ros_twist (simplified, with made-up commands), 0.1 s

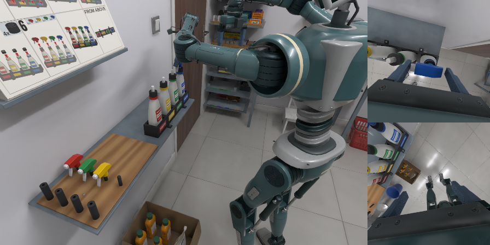R 411 69 355, 0 0 -100, 0 -100 0, 110. L 629 212 236, 20 19 -96, 64 -77 -2, 85. Base. Camera -355 739 611, 72 -41 -56, -49 -87 1

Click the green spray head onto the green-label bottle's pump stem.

right_twist: {linear: {x: 0.000, y: 0.000, z: 0.000}, angular: {x: 0.00, y: 0.00, z: 0.00}}
right_gripper: {position: 0.110}
left_twist: {linear: {x: -0.010, y: 0.001, z: 0.110}, angular: {x: 0.00, y: 0.00, z: 0.00}}
left_gripper: {position: 0.090}
cmd_vel: {linear: {x: 0.000, y: 0.000}, angular: {z: 0.00}}
